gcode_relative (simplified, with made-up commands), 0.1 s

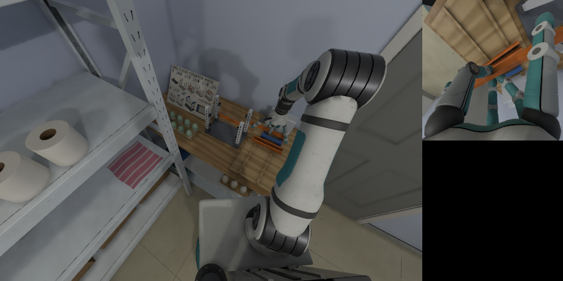R 546 -187 244, -2 1 -100, 79 -61 -2, 6, tips 0 -11 145, 100 -32 140, 6 9 146, -6 9 146, -91 -30 144. Base. Camera 14 181 952, 57 -3 -82, -6 -100 0

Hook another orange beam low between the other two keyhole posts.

G91 G1 X3.3 Y17.7 Z18.5 A-0.1 B0.4 C0.1 S0.0
